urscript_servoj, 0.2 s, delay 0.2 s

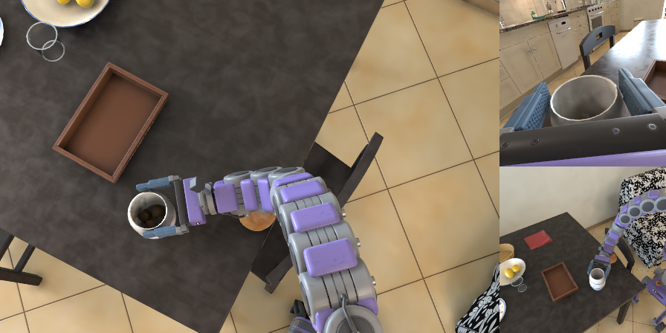R joints 32 29 9 18 92 28 22, 672 -197 8, 82 57 -8, 57 -82 -1, 94. Torso joints 108. Camera 363 -84 1358, 11 -21 -97, -91 -42 -1
servoj([0.5507, 0.5037, 0.1633, 0.3117, 1.6141, 0.4812, 0.3841])
rq_move(0)
set_torso([0.108])

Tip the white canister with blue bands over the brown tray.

servoj([0.5508, 0.5029, 0.1639, 0.3122, 1.6121, 0.4806, 0.3806])
rq_move(113)
